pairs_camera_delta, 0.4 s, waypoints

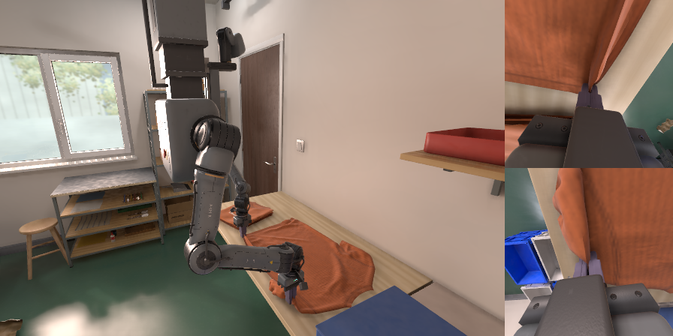R 150 518 969, 2 96 27, 85 -16 50, 7. L -54 393 1439, 3 96 28, -85 17 -50, 4. Base. Camera 1587, -2 -96 -27

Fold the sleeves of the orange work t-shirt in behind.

R: position x=+20 y=-48 z=-2 rotation rx=+0.1 ry=-0.4 rz=-0.3 grip=-2 | L: position x=+5 y=-20 z=-1 rotation rx=-2.4 ry=-1.4 rz=+4.0 grip=-4 | base forward=+0 left=+0 turn_left=+0.0
